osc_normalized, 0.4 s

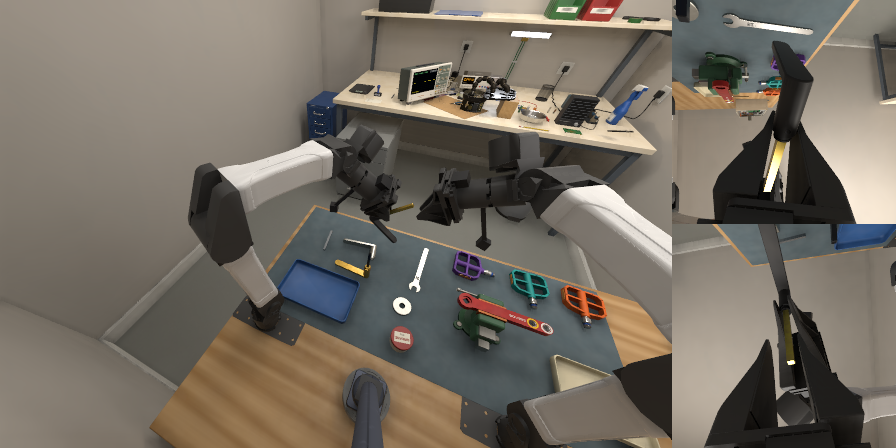R 360 -2 255, 11 85 -51, -99 6 -11, 26. L 371 84 203, 20 -74 -64, 97 8 22, 18. Camera -87 32 643, 62 27 -73, 40 -92 0

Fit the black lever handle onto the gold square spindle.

[0.040, -0.430, 0.021, -0.008, -0.019, -0.033, 0.30, 0.000, 0.043, -0.017, 0.006, 0.007, 0.085, 0.79]
